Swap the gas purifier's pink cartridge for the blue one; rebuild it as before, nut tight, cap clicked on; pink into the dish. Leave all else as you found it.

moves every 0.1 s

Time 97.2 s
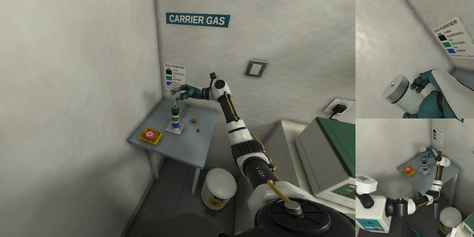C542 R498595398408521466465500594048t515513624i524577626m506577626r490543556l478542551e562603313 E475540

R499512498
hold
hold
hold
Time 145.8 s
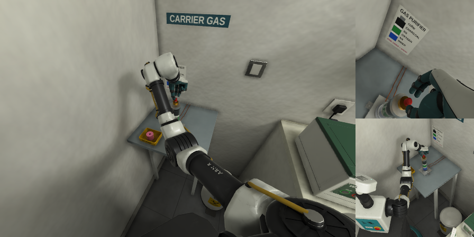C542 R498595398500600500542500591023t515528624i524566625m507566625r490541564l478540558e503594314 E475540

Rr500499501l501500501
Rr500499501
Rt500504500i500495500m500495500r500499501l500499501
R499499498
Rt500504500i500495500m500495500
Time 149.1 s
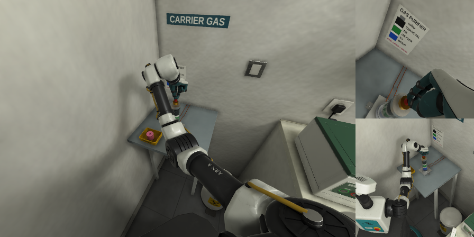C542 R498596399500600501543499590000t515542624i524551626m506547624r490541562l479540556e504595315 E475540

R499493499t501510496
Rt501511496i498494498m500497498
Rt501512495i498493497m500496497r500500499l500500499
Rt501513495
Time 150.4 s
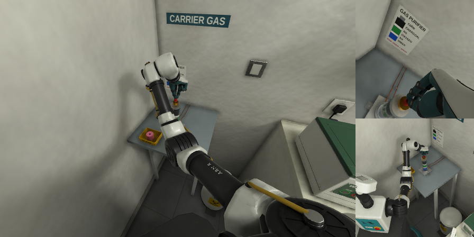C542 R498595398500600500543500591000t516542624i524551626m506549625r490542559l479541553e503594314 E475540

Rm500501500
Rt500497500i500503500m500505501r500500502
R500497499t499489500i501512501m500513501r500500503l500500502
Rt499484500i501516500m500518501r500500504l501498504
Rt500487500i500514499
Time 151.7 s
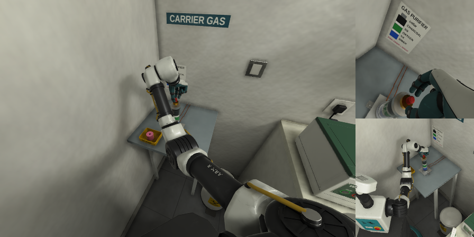C542 R498598398500600500543500590027t515526625i524568625m506568626r490540566l479539559e504597313 E475540

R499506498
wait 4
R499498498
hold
hold
hold
Rt500507499i500496500m500494499
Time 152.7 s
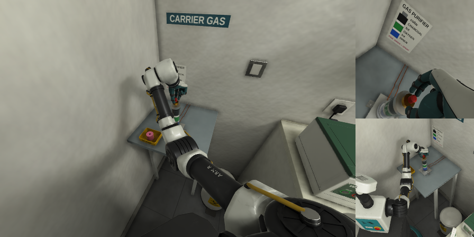C542 R498600397500600500543500591026t515526625i524568625m506568626r490540566l479539559e504598312 E475540

hold
R500499498i500495500m500495500
Rt500503500i500495500m500496500
Rt500503500i500495500m500496500
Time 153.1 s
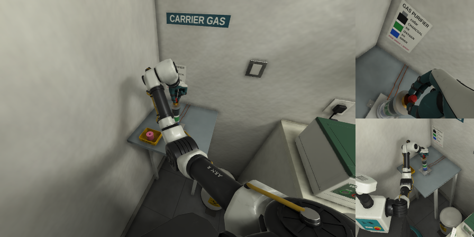C542 R498600397500600500543500591012t515533624i524561625m506561625r490540566l479539559e504598312 E475540

Ri500495500m500495500
Rt500503500i500495500m500496500
Rt500499500i499500500m500495500
Rt501507498i499496498m500497498r500500499
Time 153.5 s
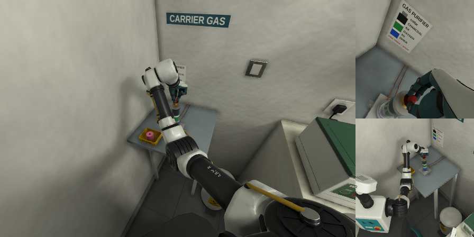C542 R498600397500600500543500590009t515534624i524559626m506557626r490540566l479539559e504598312 E475540

Rt502516494i498492497m500494496r500500497l500500498
R499497498l501500497
R499496498t501514495r500500497
R499496499i498492497r500500497l501501497
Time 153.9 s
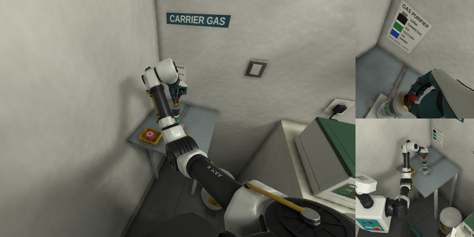C542 R498600397500600500543500591006t516537623i524558625m506557625r490540563l479539557e504598312 E475540

R499496499t501514495m500493497
Ri498491497r500500497l500500498
Rt501515495l500500498
Rr500501497l500501498
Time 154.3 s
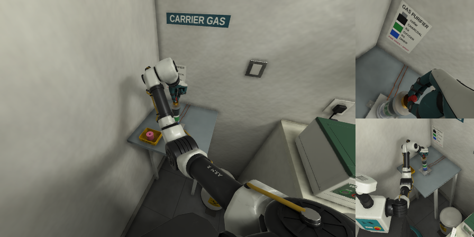C542 R498599397500600500543500591006t515536623i524558625m507557625r490540559l479540553e504597312 E475540

Rl500501498
Rr500501498l500501498
R500494498
R500488498t502513495i499492497r500501499l500501499
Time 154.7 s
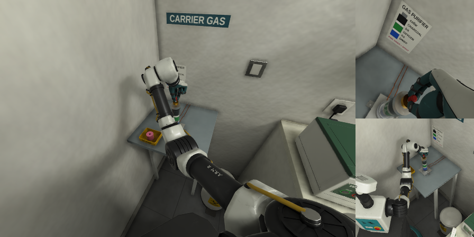C542 R498599397500600500543500591006t515536624i524558625m507557625r490541557l478541551e503597312 E475540

R500483498t502512496m499494497
R499482499r499501499
R499486499i498493497r499501499
hold
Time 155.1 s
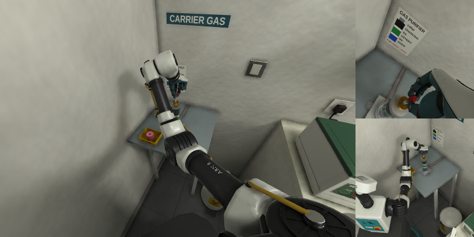C542 R498593397500600500542500591006t515536624i524558625m506557624r490542556l478542551e503594314 E475540

R500497498
hold
hold
R499503498
R499508498
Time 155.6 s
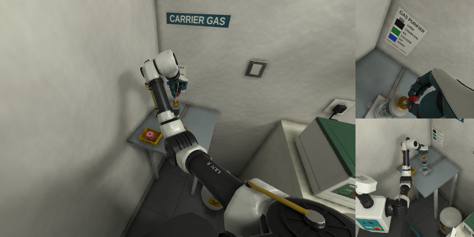C542 R498593397500600500543500590006t515536624i524558625m506557624r489543556l478542551e503594314 E475540

R499511498t501514496
R500510499
R500509499501499500500
R500507499t502514494i498492497m500494497
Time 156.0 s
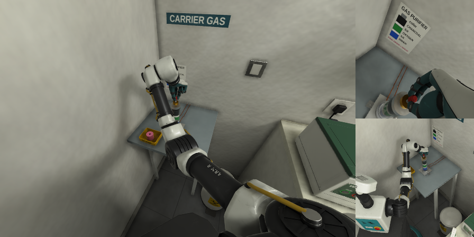C542 R498598397500600500542500591006t515536624i524558625m506557624r489543556l478542551e504597313 E475540

R499503498
hold
hold
hold
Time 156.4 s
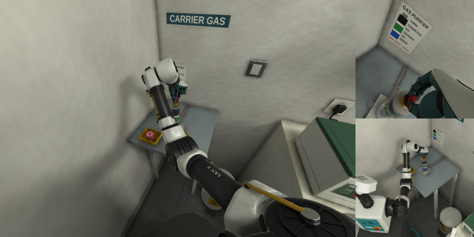C542 R498599397500600501542499591006t515536623i524558625m506557624r489543556l478542551e504598312 E475540

R500500499t503522491i498488495m499490495
R500501499t504526489i497485494m499487494
R500504498t504527488
R499506498
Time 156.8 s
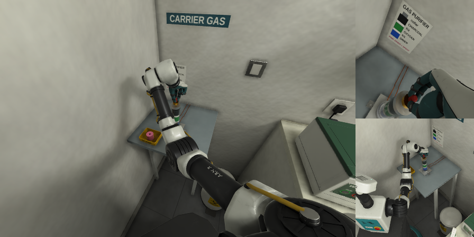C542 R498600397500600501542499591005t515537623i523558625m505556624r489543556l478542551e504598312 E475540

R499508498
R499510499499500500500
R499511499
R499512499
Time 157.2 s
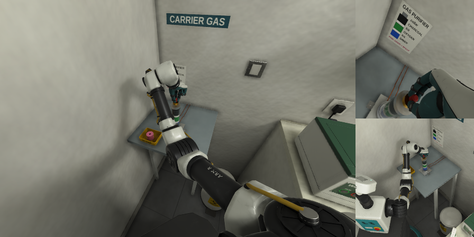C542 R498601398500600502542498591004t515537623i523558625m505556624r489543556l478542551e504599313 E475540

R499512499
R499513499
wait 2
R499506499t501514495i499492497m500494497
R499500499t500499500i500499500m500499500
